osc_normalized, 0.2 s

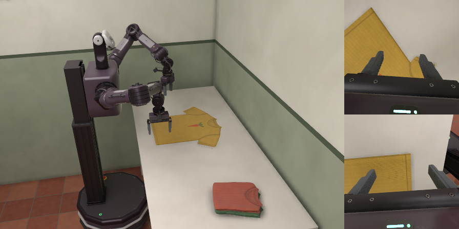R 354 -189 91, 0 0 -100, -100 -5 0, 110. L 449 164 179, 0 0 -100, 57 82 0, 74. Base. Camera 243 -1749 1087, 10 86 -49, 99 -13 -2

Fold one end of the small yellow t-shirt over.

[0.004, 0.006, -0.019, 0.000, 0.000, 0.000, -0.69, -0.093, -0.043, -0.109, 0.001, 0.000, -0.200, -0.24, 0.000, 0.000, 0.000]
